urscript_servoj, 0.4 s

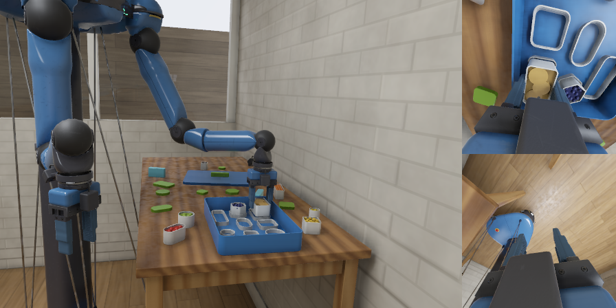R joints 37 -5 119 0 -113 -36, 330 -399 107, 1 0 -100, 0 -100 0, 56. L joints -3 22 73 0 -96 -55, 570 189 49, -1 0 -100, -85 -53 0, 51. Torso joints 788. Base. Camera 862 -929 434, -34 92 -18, 94 35 4
servoj([0.6374, -0.0933, 2.0754, 0.0065, -1.9782, -0.6360]) # right
rq_move(103) # right
servoj([-0.0550, 0.3907, 1.2719, 0.0003, -1.6673, -0.9626]) # left
rq_move(116) # left
set_torso([0.788])
set_base([0.000, 0.000, 0.0000])

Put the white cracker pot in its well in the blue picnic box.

servoj([0.6367, -0.0928, 2.0744, 0.0063, -1.9779, -0.6353]) # right
servoj([-0.0558, 0.3913, 1.2237, 0.0002, -1.6176, -0.9620]) # left
rq_move(143) # left
set_base([0.000, 0.000, 0.0001])
